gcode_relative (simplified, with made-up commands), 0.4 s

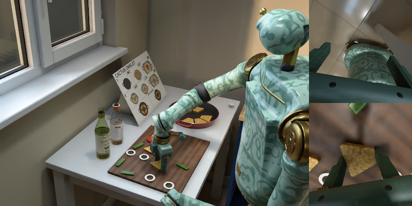R 424 -186 792, 1 -1 -100, -41 91 -1, 55. L 377 165 709, 0 0 -100, 0 -100 0, 110. Base. Camera 442 931 1662, 1 -89 -46, -100 -4 4

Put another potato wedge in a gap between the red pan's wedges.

T1 G91 G1 X-17.9 Y-36.3 Z28.5 A0.3 B0.2 C-6.2 S52.3
